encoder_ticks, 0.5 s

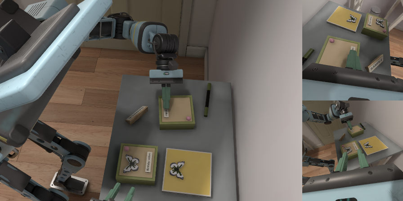R joints 73 42 -16 114 -72 81 -41, 479 -156 166, 4 91 -42, 100 -1 7, 30. L joints 61 54 -18 120 -88 72 -30, 488 210 63, 25 -72 -64, -94 -33 0, 0. Torso joints 287. Base. Camera 645 -454 1027, -18 56 -81, 95 31 0
2880,2528,1869,3349,1231,2965,1587,30,2743,2668,1840,3419,1048,2866,1709,0,287,0,0,2048

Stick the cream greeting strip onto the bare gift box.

2880,2528,1868,3348,1230,2965,1587,30,2733,2666,1839,3416,1043,2859,1700,0,287,0,0,2048
